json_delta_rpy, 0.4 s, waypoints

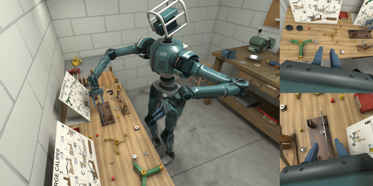R 555 -184 100, 14 51 -85, 96 -27 0, 50. L 421 337 283, 60 -36 -72, -51 -86 0, 23. Base. Camera 850 793 896, -47 -66 -58, -80 60 -2

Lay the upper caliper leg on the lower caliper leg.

{"right": {"position": {"x": 3.9, "y": 22.2, "z": -65.0}, "rotation": {"roll": -0.4, "pitch": -0.1, "yaw": -0.5}, "grip": 0.23}, "left": {"position": {"x": 0.5, "y": 0.0, "z": -0.5}, "rotation": {"roll": 0.2, "pitch": 0.0, "yaw": 0.0}}, "base": {"forward": -0.1, "left": 0.2, "turn_left": 0.0}}
